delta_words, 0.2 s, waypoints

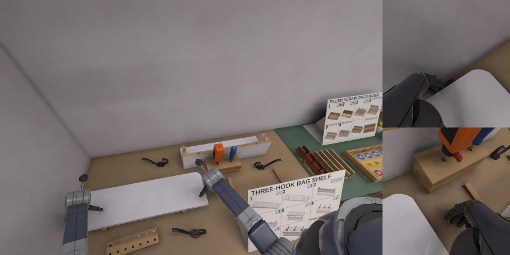R 82 806 344, -37 92 -13, 74 38 55, 72, tips 15 3 124, 21 90 126, 4 91 125, -12 91 121, -28 93 108. L -473 802 244, 16 97 16, 97 -19 17, 96, tips 15 13 123, 21 -106 124, 4 -107 125, -12 -107 122, -28 -104 102. Base. Camera 1706, 0 71 70, 100 0 0

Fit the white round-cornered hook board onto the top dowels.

R down 9 tipaway 0 open 1t500500500i500500500m500500500r500500500l500501500 L right 2 down 8 near 1 cw 1 tipright 1 close 14t500485502i500510502m500513501r500512500l500509505
